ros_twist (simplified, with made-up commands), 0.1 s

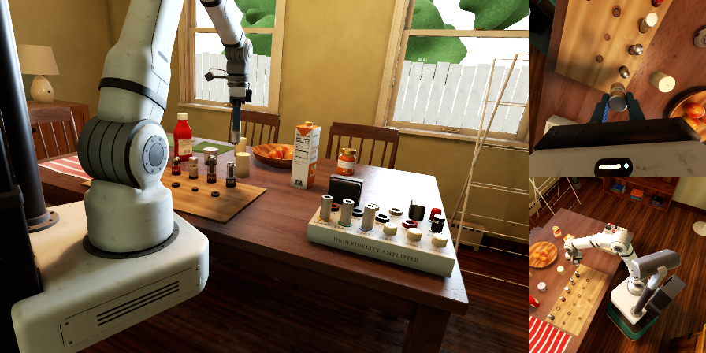R 491 260 227, 0 1 -100, 59 81 1, 31. Base. Camera -117 -536 400, 65 69 -32, 74 -67 6

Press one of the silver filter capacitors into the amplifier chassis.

twist: {linear: {x: 0.089, y: -0.227, z: 0.000}, angular: {x: 0.00, y: 0.00, z: 0.00}}
gripper: {position: 0.000}
cmd_vel: {linear: {x: 0.000, y: 0.000}, angular: {z: 0.00}}
